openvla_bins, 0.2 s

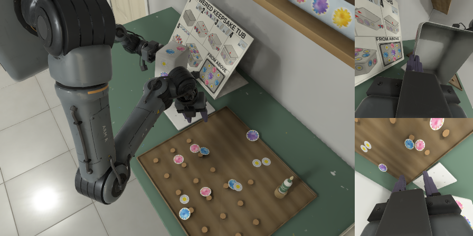R 71 -1 967, 28 50 82, -95 5 30, 48. L -23 -243 1145, 85 41 -34, -52 53 -67, 2. Base. Camera 923, -1 -59 -81

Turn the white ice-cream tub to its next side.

138 153 133 124 140 186 130 127 134 133 102 118 136 1 128 128 128
